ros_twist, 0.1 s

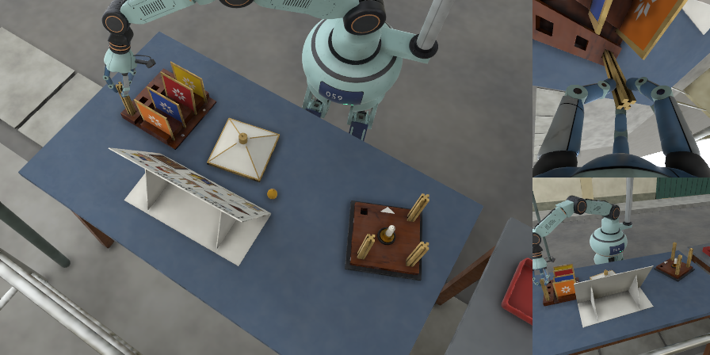R 319 -652 156, 30 -9 -95, 92 -25 31, 18, tips 0 -17 147, 15 8 148, -15 8 148. Base. Camera 1073 67 1404, -43 -14 -89, -31 95 0

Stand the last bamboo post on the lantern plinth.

twist: {linear: {x: -0.001, y: 0.001, z: 0.058}, angular: {x: 0.00, y: 0.00, z: 0.00}}
gripper: {position: 0.004}
thumb: {thumb_x: 0.000, thumb_y: 0.000, thumb_z: 0.000}
index: {index_x: 0.000, index_y: 0.000, index_z: 0.000}
middle: {middle_x: 0.000, middle_y: 0.000, middle_z: 0.000}
cmd_vel: {linear: {x: 0.000, y: 0.000}, angular: {z: 0.00}}
